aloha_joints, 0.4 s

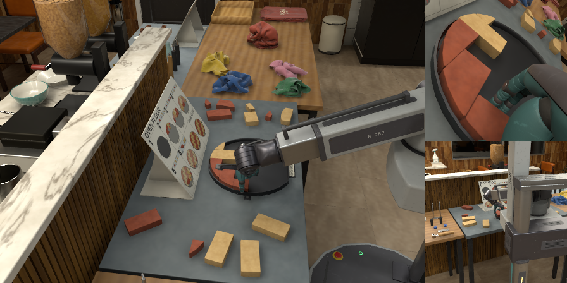R joints -23 73 87 -36 -82 109, 586 109 831, 0 0 -100, 21 -98 0, 40, tips 15 18 122, 24 73 123, 7 73 123, -7 29 64, -17 31 56. Torso joints 700. Base. Camera 311 1068 1745, 30 -75 -59, -93 -36 -2
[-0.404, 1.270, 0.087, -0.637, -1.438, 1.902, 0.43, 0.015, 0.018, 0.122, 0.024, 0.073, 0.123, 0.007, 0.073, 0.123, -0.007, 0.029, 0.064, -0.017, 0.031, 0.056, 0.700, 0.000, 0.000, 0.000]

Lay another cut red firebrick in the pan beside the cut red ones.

[-0.405, 1.270, 0.087, -0.638, -1.438, 1.903, 0.46, 0.015, 0.017, 0.122, 0.024, 0.075, 0.123, 0.007, 0.075, 0.123, -0.007, 0.029, 0.064, -0.017, 0.031, 0.058, 0.700, 0.000, 0.000, 0.000]
